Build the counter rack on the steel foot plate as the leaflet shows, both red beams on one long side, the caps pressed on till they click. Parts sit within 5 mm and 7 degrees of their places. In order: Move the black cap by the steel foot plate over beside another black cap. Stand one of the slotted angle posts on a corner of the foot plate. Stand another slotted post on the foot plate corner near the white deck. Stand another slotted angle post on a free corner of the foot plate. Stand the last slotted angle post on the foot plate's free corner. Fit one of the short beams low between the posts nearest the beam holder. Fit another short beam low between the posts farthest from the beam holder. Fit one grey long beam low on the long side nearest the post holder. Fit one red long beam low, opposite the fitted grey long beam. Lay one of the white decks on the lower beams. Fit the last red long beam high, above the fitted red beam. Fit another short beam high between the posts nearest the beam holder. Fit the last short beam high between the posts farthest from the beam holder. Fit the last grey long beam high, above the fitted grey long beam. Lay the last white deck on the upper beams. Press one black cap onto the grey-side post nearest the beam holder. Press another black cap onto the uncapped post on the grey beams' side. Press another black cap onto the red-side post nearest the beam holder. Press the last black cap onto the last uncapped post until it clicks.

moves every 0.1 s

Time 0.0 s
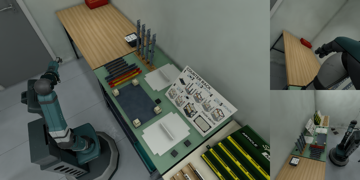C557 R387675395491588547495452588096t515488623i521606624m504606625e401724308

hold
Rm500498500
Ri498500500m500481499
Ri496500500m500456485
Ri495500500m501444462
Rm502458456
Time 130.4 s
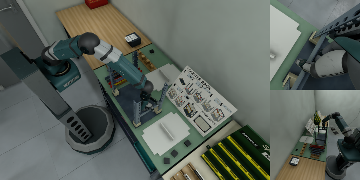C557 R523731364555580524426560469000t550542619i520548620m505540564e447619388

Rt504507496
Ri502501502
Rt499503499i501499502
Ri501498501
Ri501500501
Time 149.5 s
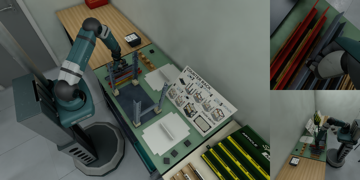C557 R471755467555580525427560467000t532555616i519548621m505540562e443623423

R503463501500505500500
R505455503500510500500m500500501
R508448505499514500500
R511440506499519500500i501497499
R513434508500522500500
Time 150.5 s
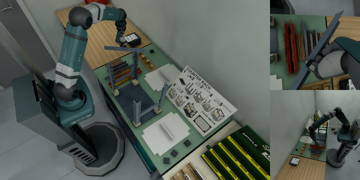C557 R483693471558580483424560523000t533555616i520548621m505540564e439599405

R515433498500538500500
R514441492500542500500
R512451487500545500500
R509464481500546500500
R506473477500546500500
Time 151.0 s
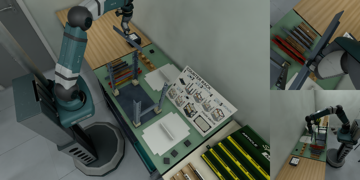C557 R488667464528580447463560571000t533555616i520548621m505540564e441596399

R504482474500545500500
R503489472499545500500
R502494471499545500500
R501496471500546500500
R500499471500546500500
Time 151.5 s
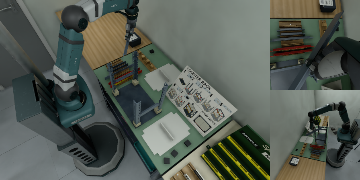C557 R488663449480580443527560575000t533555616i520548621m505540564e440589388

R499501471500546500500
R498503472500546500500
R497504472500545500500
R496506472500545500500
R495508471500546500500
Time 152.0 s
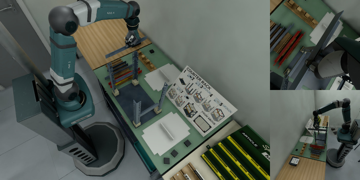C557 R485666435444580477574560531000t533555616i520549622m505540564e435583376

R495511472500546500500
R496513472500545500500
R498518471500545500500
R501524470500545500500
R507534468500545500500
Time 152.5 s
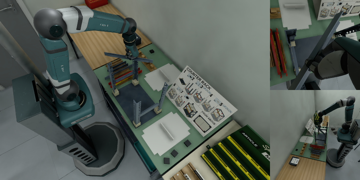C557 R485676422445580525572560466000t533555616i520549621m505540564e428579365

R514543467500543500500
R521550469500538500500
R526555473500532500500
R530557477500525500500
R531555479500519500500
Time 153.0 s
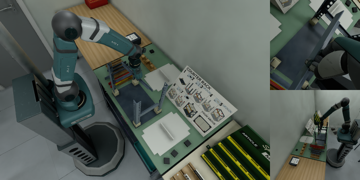C557 R498703408468580551541560431000t533555616i520549622m505540564e440583368

R530549483500514499500
R525540487500510499500
R518528492500506499500
R511517496500503499500
R505507498
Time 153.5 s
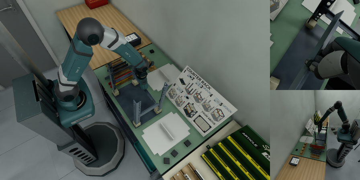C557 R508720404476580555531560426000t533555616i520549622m505540564e457591372

hold
hold
hold
R503500502t490502499i500498499
R507502504500499500500
R513504508500498500500
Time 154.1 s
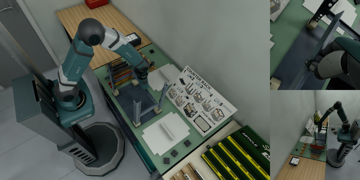C557 R510720404476580555532560427000t533555616i519548621m505540564e458593373

R517504511500497500500t490502500
R517504511
R514503509500499499500t493501500i501499500
R511503507500499499500
R508504505
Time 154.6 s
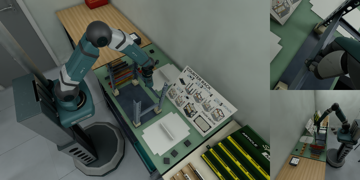C557 R517723410474580554534560428000t534554616i520549622m505540564e464597376

R505506503
R503508501
R503509501
R504509502
R503509502
